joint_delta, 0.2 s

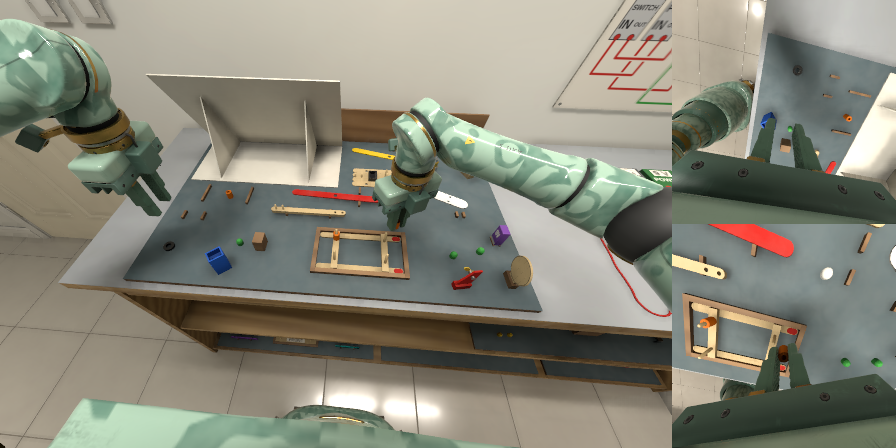R joints 80 24 -79 93 -144 117 -1, 490 -89 91, 0 0 -100, 48 -88 0, 13. L joints 86 69 -70 116 134 -126 1, 420 342 187, 0 1 -100, 100 1 0, 25. Torso joints 332. Base. Camera 144 7 511, 62 5 -78, 9 -100 0

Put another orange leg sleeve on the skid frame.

R499479496491499494501487 B500500500
